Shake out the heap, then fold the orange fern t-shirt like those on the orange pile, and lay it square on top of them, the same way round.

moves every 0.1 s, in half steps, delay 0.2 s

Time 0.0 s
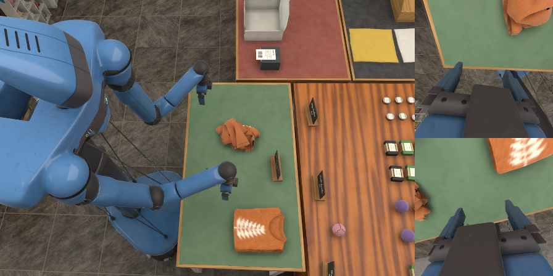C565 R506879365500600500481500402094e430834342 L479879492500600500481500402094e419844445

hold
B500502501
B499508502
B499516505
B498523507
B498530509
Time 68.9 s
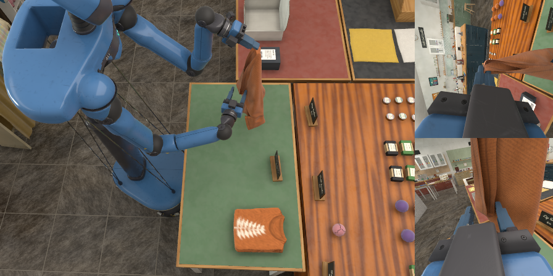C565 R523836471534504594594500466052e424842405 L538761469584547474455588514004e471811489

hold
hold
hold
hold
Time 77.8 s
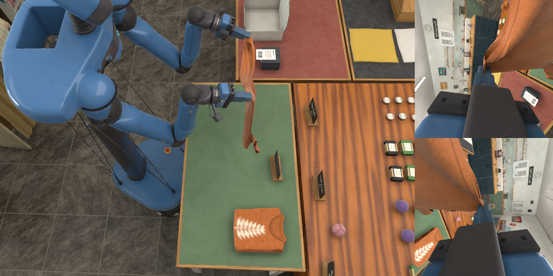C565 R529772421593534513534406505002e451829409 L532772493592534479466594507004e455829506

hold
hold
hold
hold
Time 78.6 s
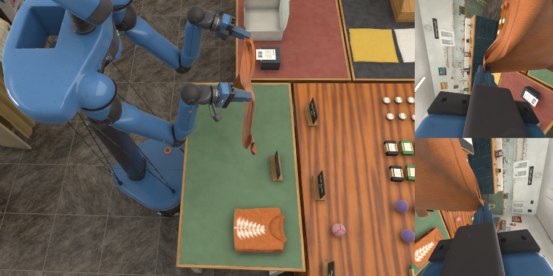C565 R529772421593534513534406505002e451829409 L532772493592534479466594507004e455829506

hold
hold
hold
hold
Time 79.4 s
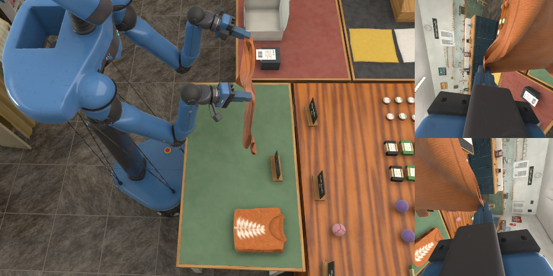C565 R529772421593534513534406505002e451829409 L532772493592534479466594507004e455829506

hold
hold
hold
hold
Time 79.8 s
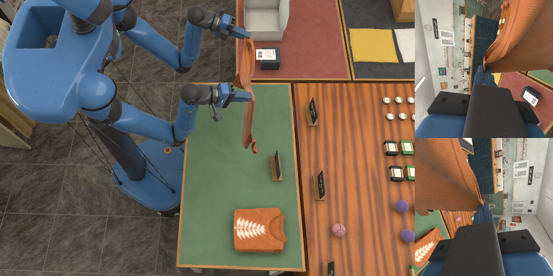C565 R529772421593534513534406505002e451829409 L532772493592534479466594507004e455829506

hold
hold
hold
R501482491500504500500 L501482510499496498500
R501470483500508500500 L501470516499492498500
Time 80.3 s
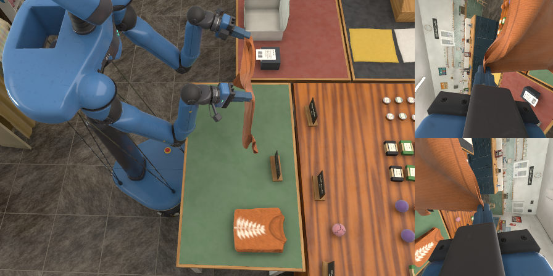C565 R529772421593534513534406505002e451829409 L532772493592534479466594507004e455829506

R500478487 L502478512500494500500
R505510496499502503500 L503510503501498504500
R520606498497500522500 L519606500506500523500
R531686498496500539500 L532686500509500539500
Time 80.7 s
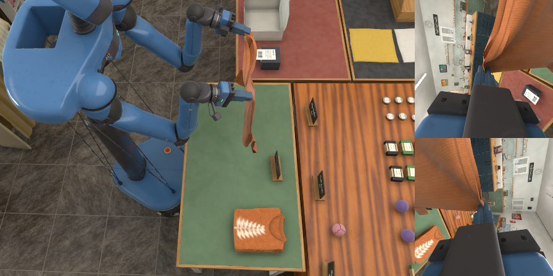C565 R529768418593534510534406503002e455825410 L532768495592534483467594506004e459826506

R520638498497500528500 L521638499505500528500
R502530499500500506500 L504530499500500506500
R482396502502500480500 L481396500496500480500
R467312502504500461500 L465312501494500462500
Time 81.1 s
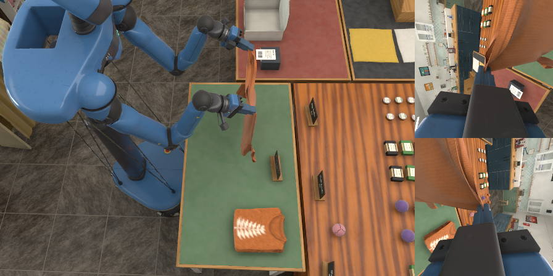C565 R534795418585552508552414505002e443833408 L537795495584552484449585510004e447834507

R471362501503500470500 L472362503494500470500
R492470501500500494500 L494470502498500492500
R521602499499500521500 L521600499505500522500
R537686498496500539500 L535686497509500539500
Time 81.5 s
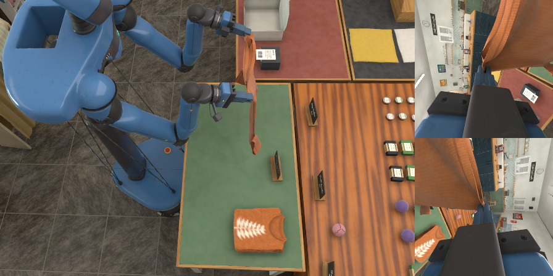C565 R529769418593535509534406503002e454826410 L532769495592535483466594506004e459826507

R524640496497500528500 L525642498505500528500
R503534497500500506500 L504532499500500506500
R479398501501500479500 L479396501496500480500
R463312504502500461500 L463310502494500462500
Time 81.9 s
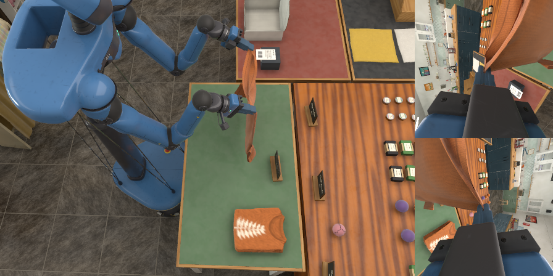C565 R534795418585552508551414505002e443833408 L537795495584552484449585510004e447834507

R472362503501500472500 L470362504494498470500
R490452501 L490454501
R502496499501500497500
R504502499
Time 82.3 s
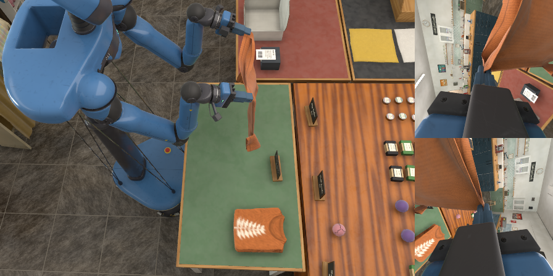C565 R529769418593535509535406504002e455826410 L532768496592535483466594506004e459826506

hold
hold
hold
hold
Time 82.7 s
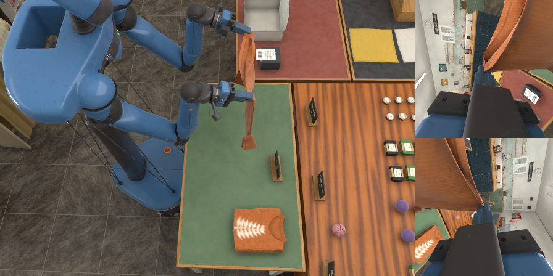C565 R530768418594534509534406503002e455826410 L533768495593534483466594506004e459826506

R498498501 L498498501
R498498501 L498498501
hold
hold
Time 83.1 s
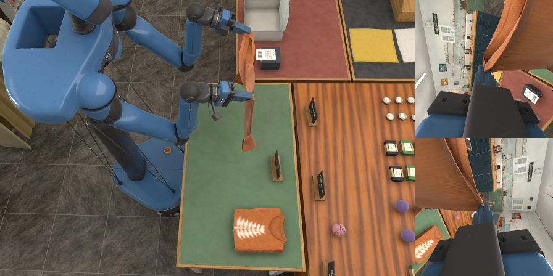C565 R529768418594534509534406503002e455826410 L532768495593534483466594506004e459826506

hold
hold
hold
hold
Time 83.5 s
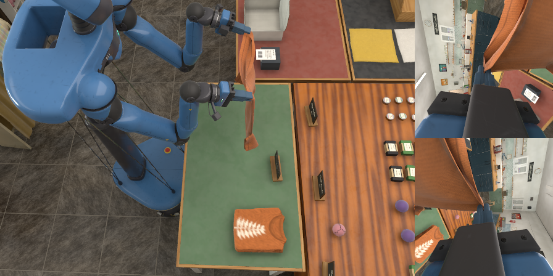C565 R529768418594534509534406503002e455826410 L532768495593534483466594506004e459826506

hold
hold
hold
hold
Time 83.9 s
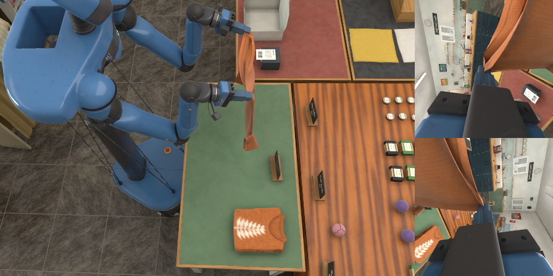C565 R529768418594534509534406503002e455826410 L532768495593534483466594506004e459826506

hold
hold
hold
hold
